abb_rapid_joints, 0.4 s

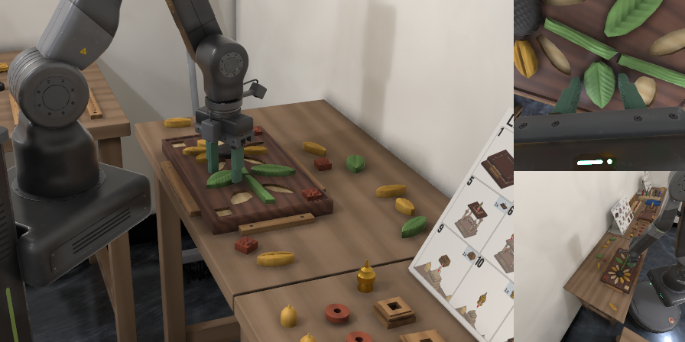R joints 33 36 122 0 22 -21, 278 -219 45, 0 0 -100, -20 -98 0, 52. Torso joints 424. Camera -822 -928 679, 78 45 -44, 50 -86 0
MoveAbsJ [32.9,36.0,122.0,-0.2,22.0,-21.0], vmax, fine, tool0;
g_MoveTo 51.7;
Set_torso [423.8];

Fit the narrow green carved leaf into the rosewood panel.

MoveAbsJ [37.4,30.7,116.5,-0.1,32.7,-25.6], vmax, fine, tool0;
g_MoveTo 43.7;
